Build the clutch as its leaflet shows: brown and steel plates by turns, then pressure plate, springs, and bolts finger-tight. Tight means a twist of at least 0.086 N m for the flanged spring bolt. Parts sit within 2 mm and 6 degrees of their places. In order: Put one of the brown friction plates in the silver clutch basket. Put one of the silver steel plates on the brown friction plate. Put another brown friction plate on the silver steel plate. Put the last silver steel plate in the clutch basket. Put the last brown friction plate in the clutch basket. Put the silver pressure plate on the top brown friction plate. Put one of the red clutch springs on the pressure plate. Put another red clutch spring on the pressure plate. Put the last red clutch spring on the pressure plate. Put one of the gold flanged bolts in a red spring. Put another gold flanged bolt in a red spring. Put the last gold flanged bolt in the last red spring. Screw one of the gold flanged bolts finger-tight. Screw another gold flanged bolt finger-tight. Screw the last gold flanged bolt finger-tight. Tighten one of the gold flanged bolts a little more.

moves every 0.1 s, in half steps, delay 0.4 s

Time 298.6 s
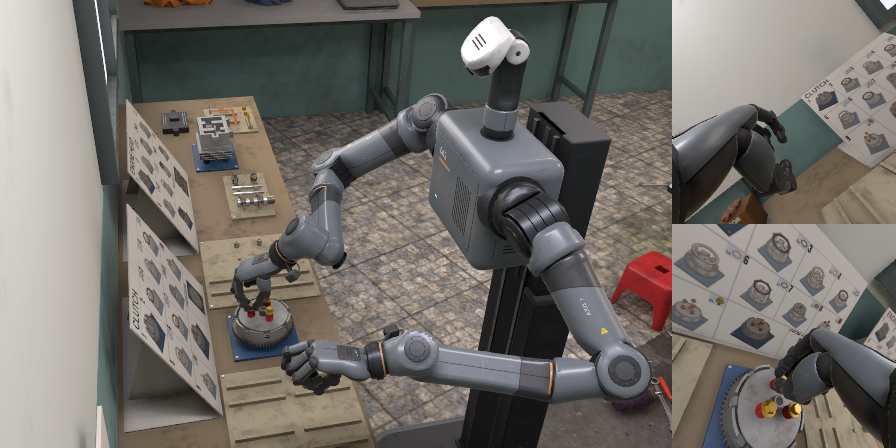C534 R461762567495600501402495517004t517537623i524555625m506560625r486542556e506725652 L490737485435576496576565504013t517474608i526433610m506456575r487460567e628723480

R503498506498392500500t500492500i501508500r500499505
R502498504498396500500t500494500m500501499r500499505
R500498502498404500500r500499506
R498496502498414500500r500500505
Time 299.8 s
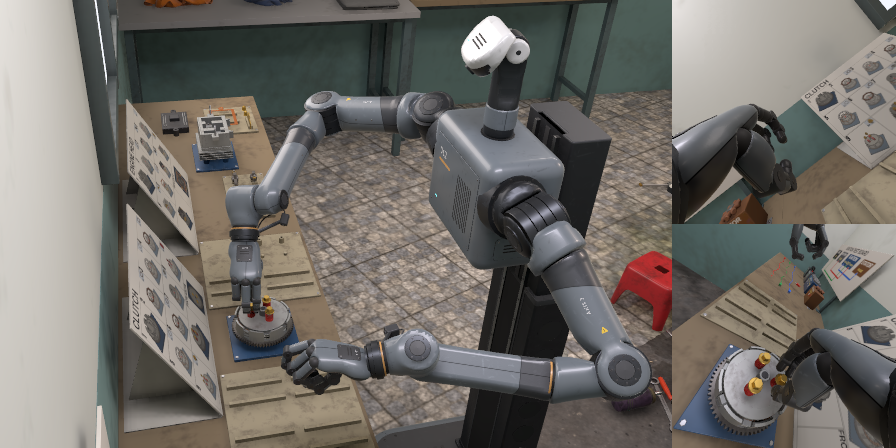C534 R461763569500600496505496400021t517528623i525565625m506565624r487540566e500696671 L490736485435576496575565504013t517474608i526433610m506456575r487460567e628723480

R496500496500392500500t501507499i500495499m500497499r500500498
R498500496500408500500t500503501i500495500m500496501r500500501
R500500498502432500500t500503501i500495500m500496501r500500501
R500500502502464500500t499502500i500496500m500496500r500500501
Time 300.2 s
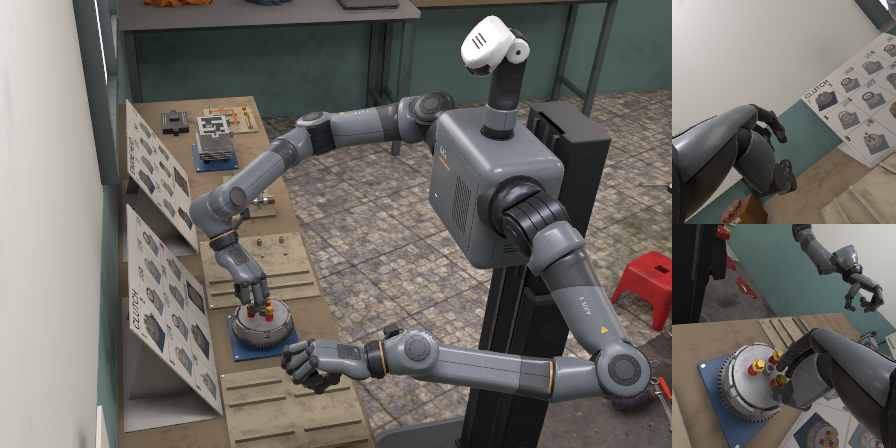C534 R461762569503600496576495435020t517529623i525565625m506564624r487540567e495701654 L490736485435576496576565504013t517474608i526433610m506456575r487460567e628723480

R500500502t500505500i500495500m500494500
Rt500505500i500495500m500499500
R500500500502502502500t500499500i500495500
Rt501507497i500497498m500495497r500500499
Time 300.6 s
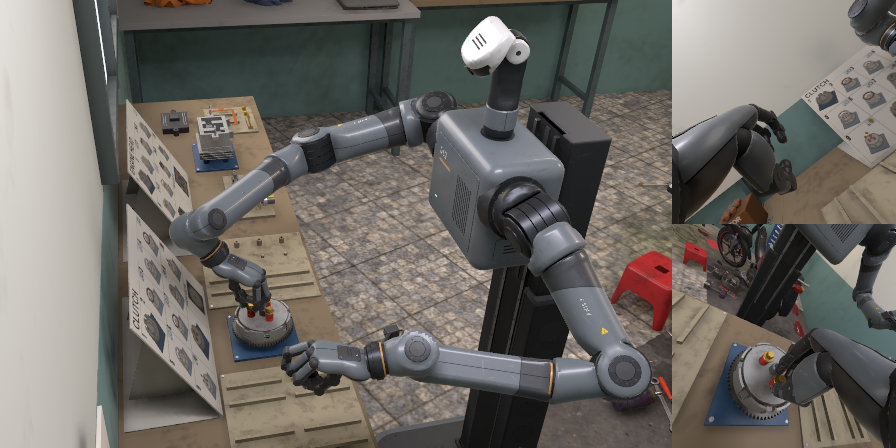C534 R461762569506600498599494486012t517532624i525560625m506561625r487540567e494700630 L490737484435576496576565504013t517474608i526433610m506456575r487460567e628723480

R500502500500506500500t501508497i500496498m500494497r500500497
R500502502500522498500t501511497i500495498m500492497e496498524
R500500502500542500500r500500497
R502500502500570500500t501511497i500494498m500492497r500500497
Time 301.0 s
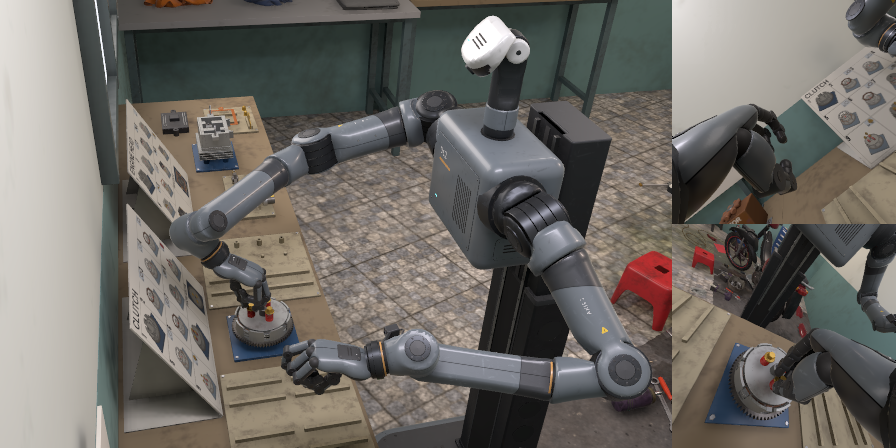C534 R461762569505600500599495490007t517534624i524556625m506559625r487540567e494699628 L490736485435576496575565504013t517474608i526433610m506456575r487460567e628723480

R502502502500594500500t501512496m500491496r500500497
R502502502500604500500t501513496i499493498m500491496r500500497e518506624
R504502502498606498500t501514496m500490496r500501498
R504502502498600498500t501515495i499493497r500501498
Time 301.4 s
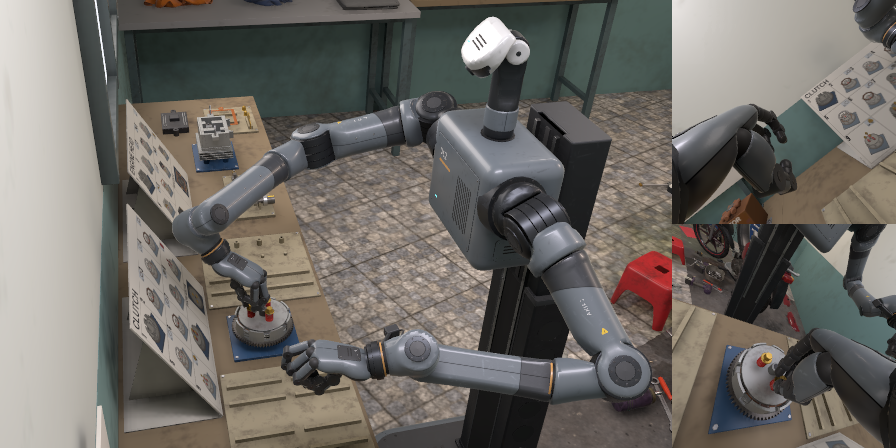C534 R461762569504600499594495467005t517536623i524556625m506559625r487540563e493700634 L490736485435576496575565504013t517474608i526433610m506456575r487460567e628723480

R502502502500594498500t502516495i499492497m500488495
R502502500500588498500t502517494r500501499
R504502500500582500500t502518493i499490496r500501499e526504547
R504502500500578500500
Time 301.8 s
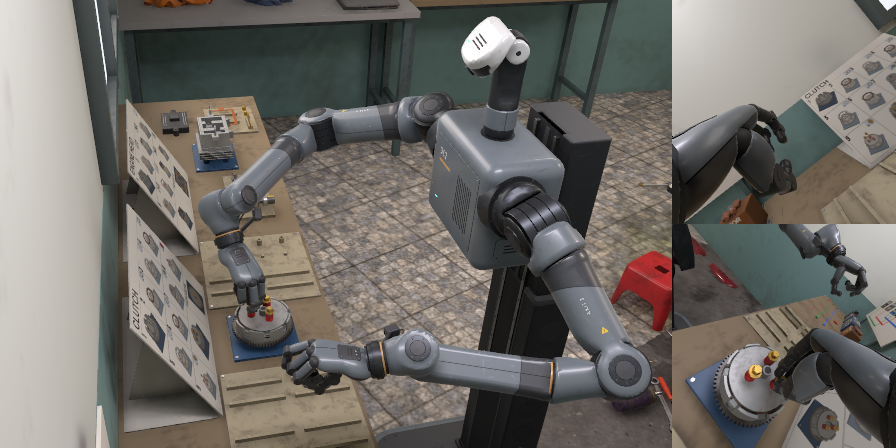C534 R461763569502600496544495410004t517537623i524555625m506559625r487541560e497701659 L490736485435576496575565504013t517474608i526433610m506456575r487460567e628723480

R504504498500580498500t502520493i499489496m500486494r500501499e528550519
R504504498500582498500
R504502498500588500500
R502504496500598500500
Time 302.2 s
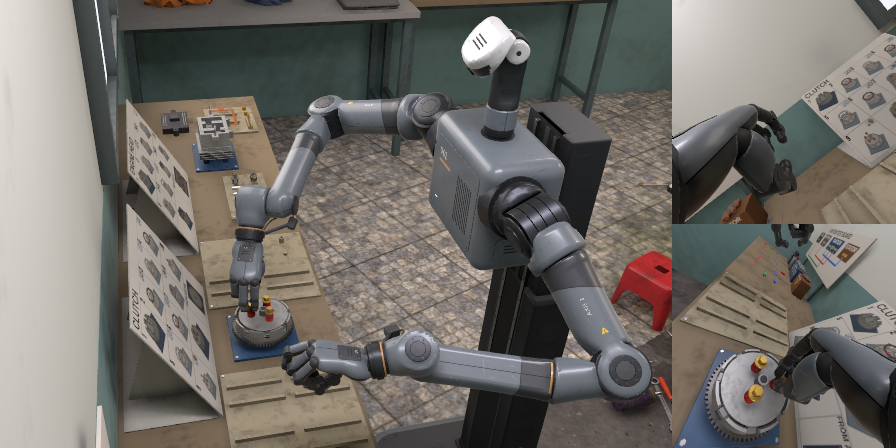C534 R462763568499600496481496402004t517537623i524555625m506559626r487542558e502700674 L490736485435576496575565504013t517474608i526433610m506456575r487460567e628723480

R500504496500604498500
R498504498500606498500e500558418
R498504498500596498500e494540415
R500504500500578498500e491522425
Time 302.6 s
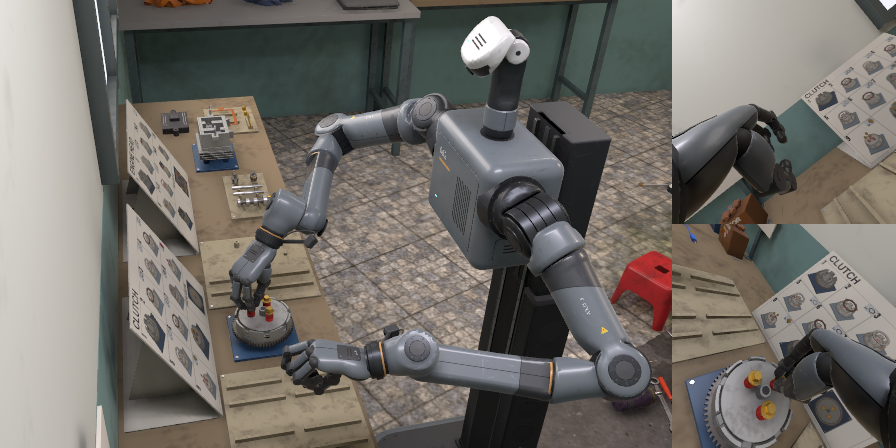C534 R462763568496600497425495434003t517538624i524555625m506559626r486543558e508712674 L490736485435576496576565504013t517474608i526433610m506456575r487460567e628723480

R500504500500552498500
R500504500500524498500
hold
hold
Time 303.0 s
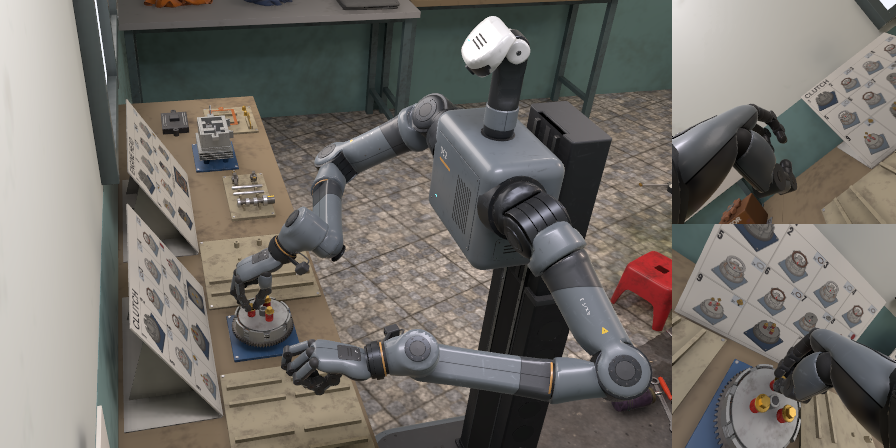C534 R461762567494600500400494502003t517537624i524555625m506559626r486543558e508725658 L490737485435576496576565504013t517474608i526433610m506456575r487460567e628723480

R502504500500500500500
hold
hold
R502502502t501510497i500495498m500493497r500500499
R502502502500496498500t500499500i500499500m500499500r500499500
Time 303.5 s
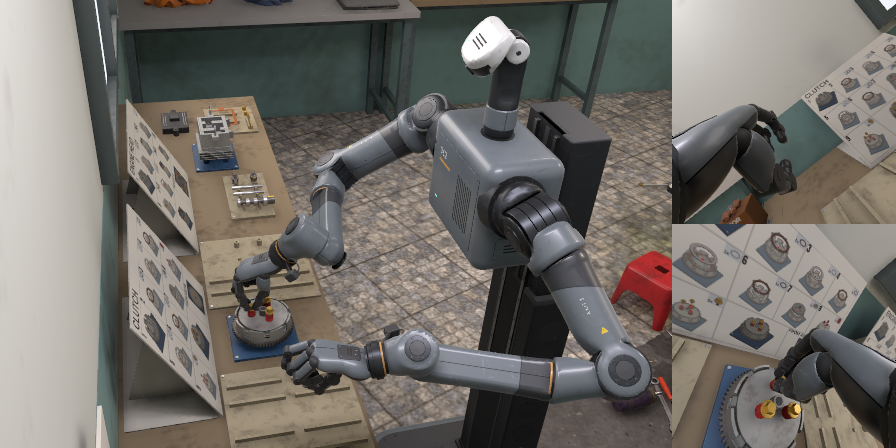C534 R461762567495600501402495518003t517537624i524554625m506559626r486543558e507726651 L490736485435576496575565504013t517474608i526433610m506456575r487460567e628723480

R502500502500488498500i500501500m500501500r500500501
R502498502500474498500t500499500i500502500m500502500r500500501
R502498502500442500500t500498500m500503500e498472560
R504500502498410500500t500497500i500502500m500503500
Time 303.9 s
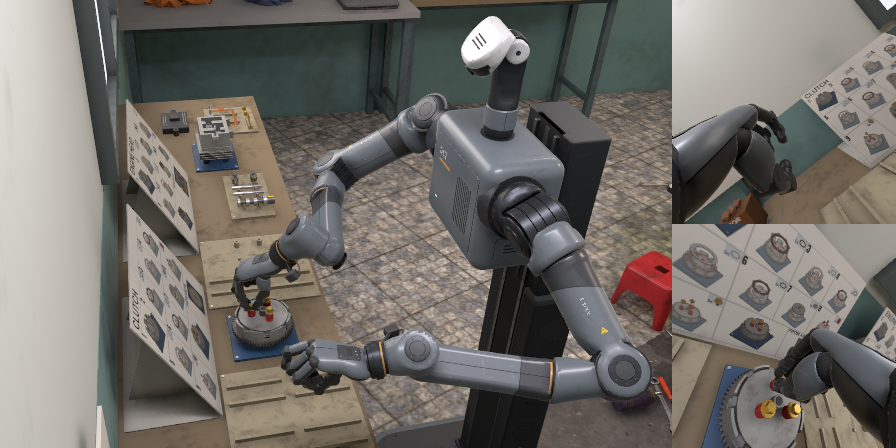C534 R461762567494600501402494518004t517537624i524555625m506559626r486543557e507726651 L490737485435576496576565504013t517474608i526433610m506456575r487460567e628723480

R504498504498396500500t500492499i501510499m500507499r500499503
R503498506498394500500i501509500m500504499r500499505e501436578
R502498504498396500500t500496500i501506500r500499505
R500498502498400500500r500499505
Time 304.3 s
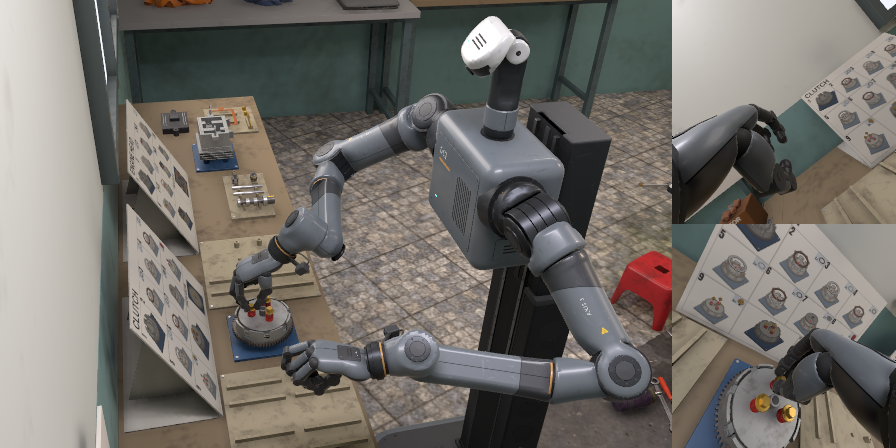C534 R462762567495600500401495485009t517534624i524557625m506562626r486543558e507723658 L490736485435576496575565504013t517474608i526433610m506456575r487460567e628723480

R496498502498410500500
R496498504498420500500
R496496504498424500500r500499501
R494496503498422500500
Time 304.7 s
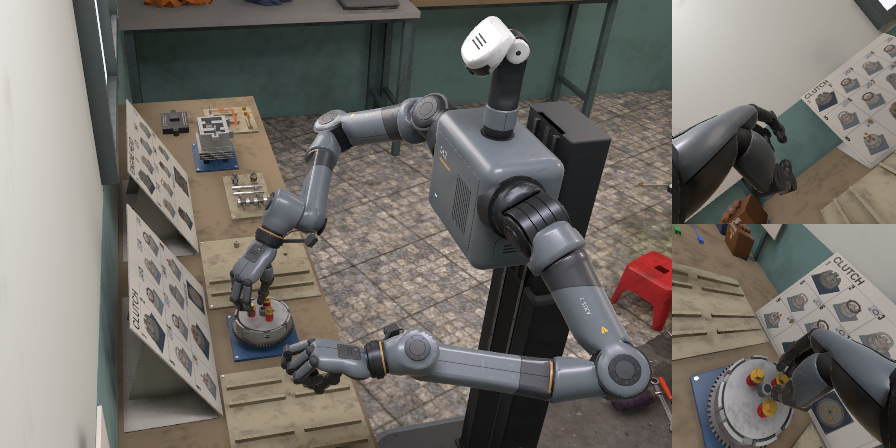C534 R462763568497600497441496419022t517528624i525566625m506566625r487541563e507710674 L490736485435576496575565504013t517474608i526433610m506456575r487460567e628723480

R496496500498420500500
R498496498498414500500
R498498500500402498500
R496498498500394498500t500503499i500498499m500498499
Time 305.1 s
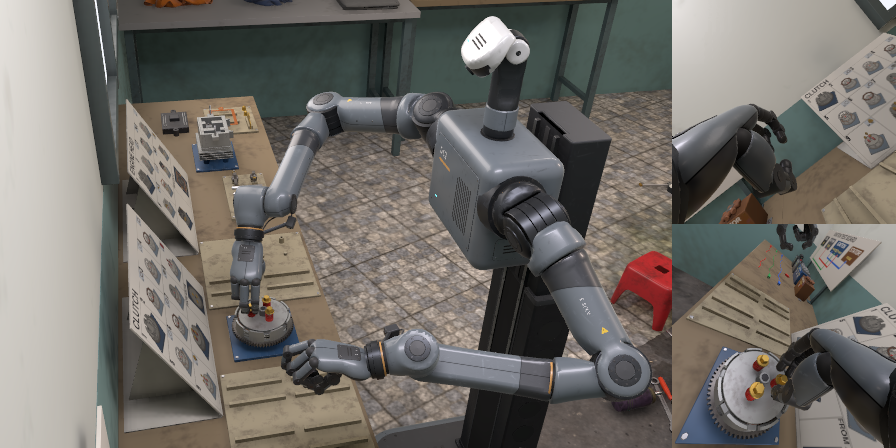C534 R462763569499600496499496400022t517528624i525566625m506566625r487540566e501697673 L490736485435576496575565504013t517474608i526433610m506456575r487460567e628723480

R496500496500392500500t501507499i500495499m500496499r500500499e476498371
R498500496500400500500t500505500i499494500m500495500r500500501
R500500498502418500500t500503500i500496500m500496500r500500501
R500500500502444500500t500503500i500496500m500495500
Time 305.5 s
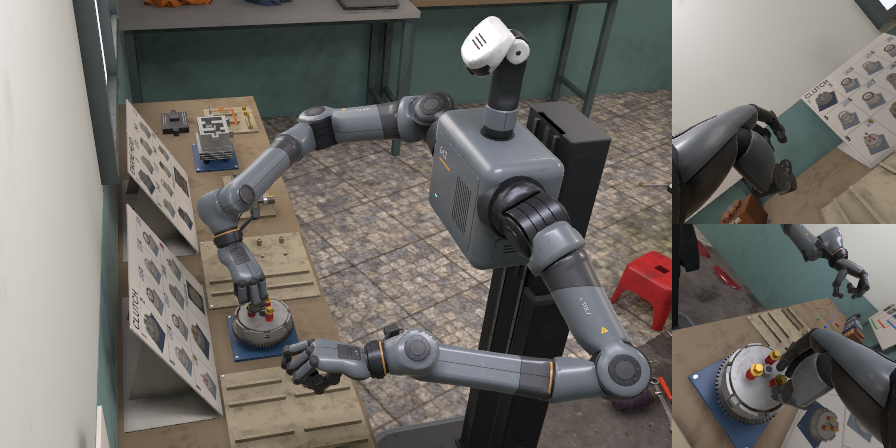C534 R461762569503600496563495422022t517528624i525566625m506566625r487540566e496700659 L490736485435576496576565504013t517474608i526433610m506456575r487460567e628723480

Rt500504500i500495500m500495500
R500502502m500499500
Rt500498500i500495500m500501499
R500502502502502500500t500503499i500498499m500497499
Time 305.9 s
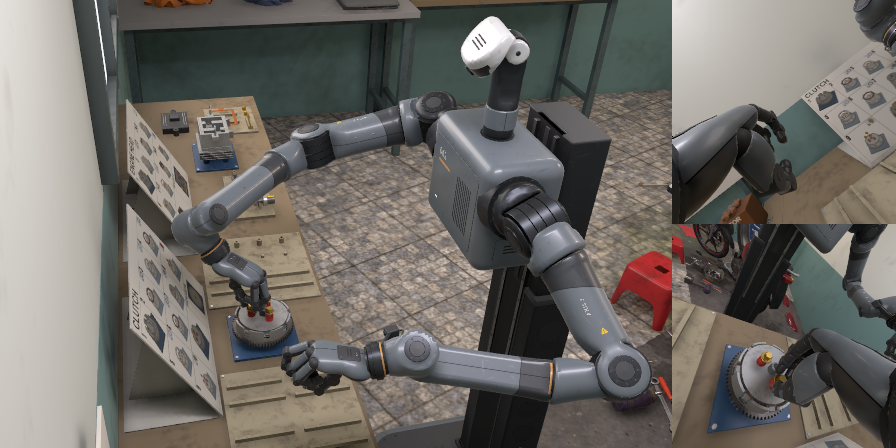C534 R461763569505600498598495479011t517533623i525560625m506561625r487540567e493699634 L490737484435576496576565504013t517474608i526433610m506456575r487460567e628723480

Rt501507498i500497498m500494498r500500498
R500500500500512500500r500500497
R500500500500530500500i500497499e497498536
R500502502500554500500t500507498m500494498r500500498
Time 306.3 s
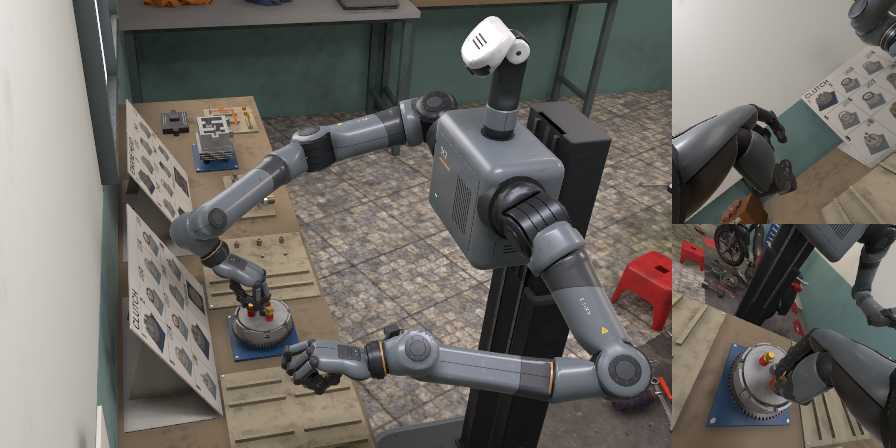C534 R461763569505600499599495484008t517534624i524556625m506560625r487540567e493699630 L490736485435576496575565504013t517474608i526433610m506456575r487460567e628723480

R502502502500580500500t500508498i500496499r500501498
R504502502500596500500t500509497i500495498m500493497r500501498e513506618
R504502502498602500500t501510497r500501498
R502502500498600498500t501511496i500494498m500492496r500501498
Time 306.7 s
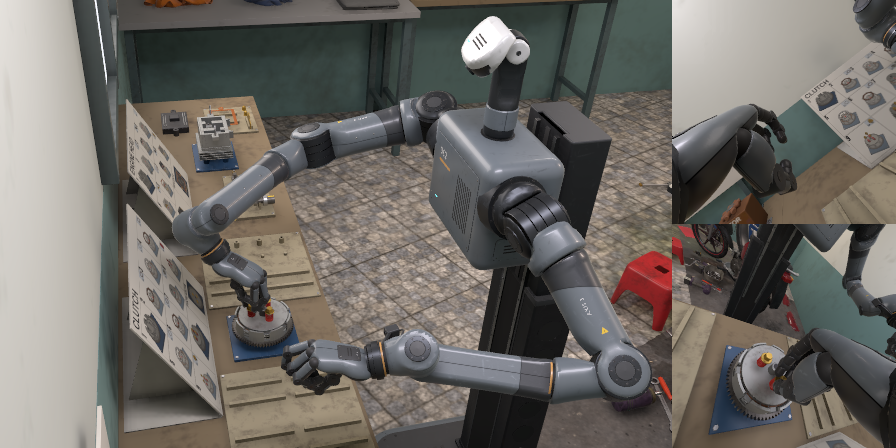C534 R461763569505600499595495468005t517536623i524556624m506559625r487540564e493699634 L490736485435576496575565504013t517474608i526433610m506456575r487460567e628723480

R502502500500596498500t501512496m500491496r500501498
R502502500500590500500
R504502500500582500500t501514495i499493497m500490495r500500498
R504502500498578498500e525518536
